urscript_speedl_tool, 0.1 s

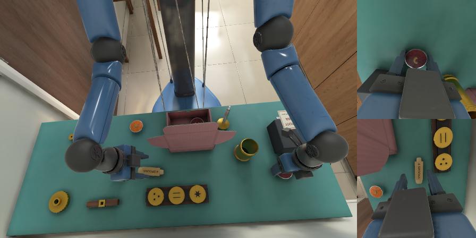R -165 567 94, 34 94 4, 10 0 -100, 55. L 316 638 85, 0 99 -10, -100 0 -6, 56. Base. Camera 658, -8 90 42, 100 8 0

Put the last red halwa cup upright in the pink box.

speedl(in_tool([0.000, 0.000, 0.000, 0.00, 0.00, 0.00]), a=5) # right
rq_move(106) # right
speedl(in_tool([0.000, 0.000, 0.000, 0.00, 0.00, 0.00]), a=5) # left
rq_move(110) # left
set_base([0.000, 0.000, 0.00])
